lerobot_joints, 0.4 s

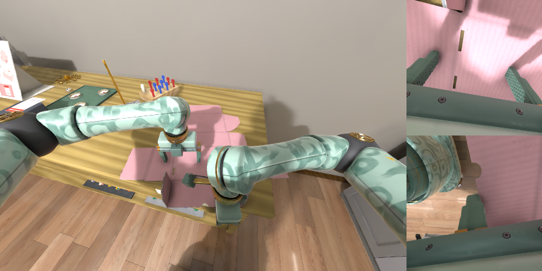R joints 88 22 -86 132 119 -121 59, 336 -50 10, -4 1 -100, 100 2 -4, 0. L joints 99 26 -90 103 116 -107 112, 504 78 15, 1 0 -100, 0 -100 0, 110. Torso joints 176. Base. Head 0 46. Camera 221 0 428, 70 0 -72, 0 -100 0
{"right_j1.pos": 88.0, "right_j2.pos": 22.1, "right_j3.pos": -85.5, "right_j4.pos": 131.7, "right_j5.pos": 119.3, "right_j6.pos": -121.4, "right_j7.pos": 58.6, "right_grip.pos": 0, "left_j1.pos": 98.8, "left_j2.pos": 26.1, "left_j3.pos": -89.6, "left_j4.pos": 103.5, "left_j5.pos": 116.1, "left_j6.pos": -107.4, "left_j7.pos": 111.7, "left_grip.pos": 100, "t1.pos": 175.8, "forward.pos": 0.0, "left.pos": 0.0, "turn_left.pos": 0.0, "pan.pos": 0.0, "tilt.pos": 46.0}

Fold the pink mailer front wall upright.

{"right_j1.pos": 90.0, "right_j2.pos": 22.1, "right_j3.pos": -84.8, "right_j4.pos": 131.5, "right_j5.pos": 121.4, "right_j6.pos": -121.3, "right_j7.pos": 58.6, "right_grip.pos": 0, "left_j1.pos": 96.8, "left_j2.pos": 26.3, "left_j3.pos": -89.6, "left_j4.pos": 103.1, "left_j5.pos": 113.9, "left_j6.pos": -106.0, "left_j7.pos": 110.7, "left_grip.pos": 100, "t1.pos": 174.8, "forward.pos": 0.0, "left.pos": 0.0, "turn_left.pos": 0.0, "pan.pos": -0.1, "tilt.pos": 46.1}
